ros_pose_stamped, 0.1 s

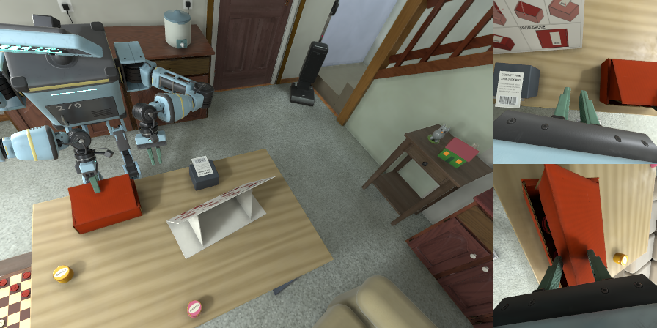R 487 -26 121, 50 -1 -87, 87 -2 50, 47. L 497 217 201, 42 0 -91, -17 -98 -8, 18. Base. Camera 1194 123 1075, -49 40 -78, 45 88 17
right_pose: {position: {x: 0.4869, y: -0.0261, z: 0.1208}, orientation: {x: 0.689, y: 0.677, z: 0.183, w: 0.184}}
right_gripper: {position: 0.0468}
left_pose: {position: {x: 0.4968, y: 0.2171, z: 0.2014}, orientation: {x: -0.972, y: 0.092, z: -0.214, w: 0.019}}
left_gripper: {position: 0.0178}
base: {forward: 0.0000, left: 0.0000, turn_left: 0.000}

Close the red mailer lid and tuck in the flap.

right_pose: {position: {x: 0.4827, y: -0.0257, z: 0.1103}, orientation: {x: 0.696, y: 0.684, z: 0.156, w: 0.156}}
right_gripper: {position: 0.0453}
left_pose: {position: {x: 0.4973, y: 0.2171, z: 0.2013}, orientation: {x: -0.972, y: 0.092, z: -0.214, w: 0.019}}
base: {forward: -0.0001, left: 0.0002, turn_left: 0.000}
